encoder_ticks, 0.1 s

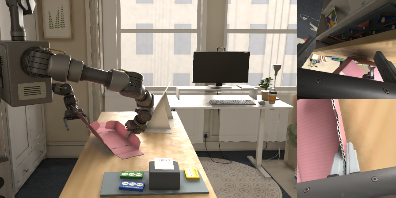R joints 75 24 -110 66 -39 31 -124, 569 -112 41, -14 62 -77, 98 -3 -21, 3. L joints 39 52 -61 95 -59 17 21, 412 222 42, -12 -76 -64, 99 -15 0, 110. Torso joints 841. Base. Camera -328 -1518 603, 58 79 -20, 80 -59 0
2904,2317,800,2794,1606,2404,635,3,2492,2641,1350,3132,1380,2242,2289,110,841,0,0,2048

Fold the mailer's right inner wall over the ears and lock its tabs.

2901,2320,803,2794,1611,2405,633,1,2492,2634,1350,3136,1381,2234,2296,110,841,0,0,2048
